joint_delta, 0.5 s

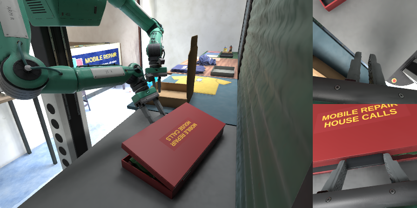R joints 30 20 -79 96 -6 -83 91, 507 -47 110, 61 -14 -78, -22 -97 0, 67. L joints 32 50 -76 117 39 -61 14, 407 170 141, 17 -24 -95, -82 -57 0, 14. Torso joints 900. Base. Camera 779 -627 448, -39 83 -40, 91 42 -1

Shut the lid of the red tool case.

R470481488437454544529497 L500500500500499500500500 B500500500
